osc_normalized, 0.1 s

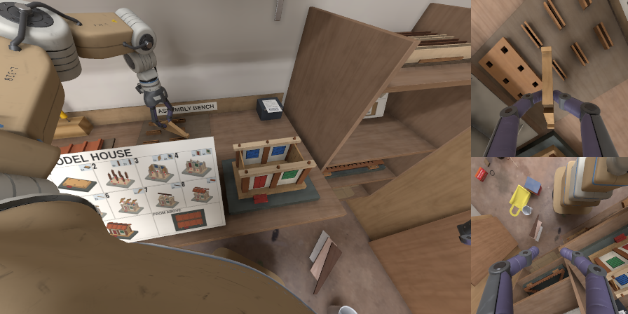R 294 -295 287, -1 0 -100, 1 100 0, 34, tips 0 -25 146, 0 25 147. L 441 507 145, -1 0 -100, 100 -1 -1, 9, tips 0 11 145, 0 -15 146. Base. Head 25 50. Camera 90 33 550, 58 27 -77, 42 -91 0

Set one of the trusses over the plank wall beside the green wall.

[-0.002, -0.001, 0.000, 0.000, 0.000, 0.000, 0.46, 0.000, 0.000, 0.000, 0.000, 0.000, 0.000, 0.000, 0.000, 0.000, 0.000, 0.000, 0.000, 1.00, 0.000, 0.000, 0.000, 0.000, 0.000, 0.000, 0.038, -0.030, -0.078, 0.000, 0.000]
